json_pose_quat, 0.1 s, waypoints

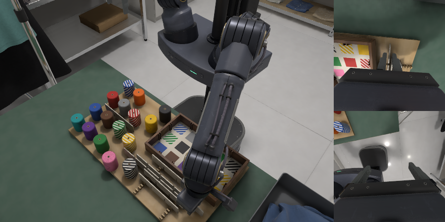R 281 -300 261, 0 0 -100, 0 -100 0, 110. L 572 453 52, 0 0 -100, 100 9 0, 15. Base. Camera 806 611 780, -43 -49 -76, -75 66 -1
{"right": {"position": [0.281, -0.300, 0.261], "rotation": [0.000, 1.000, 0.000, -0.001], "gripper": 0.110}, "left": {"position": [0.572, 0.453, 0.052], "rotation": [0.001, -0.676, -0.737, 0.002], "gripper": 0.015}, "base": [0.000, 0.000, 0.000]}

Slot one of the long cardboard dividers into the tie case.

{"left": {"position": [0.572, 0.452, 0.049], "rotation": [0.000, -0.673, -0.740, 0.000], "gripper": 0.000}}
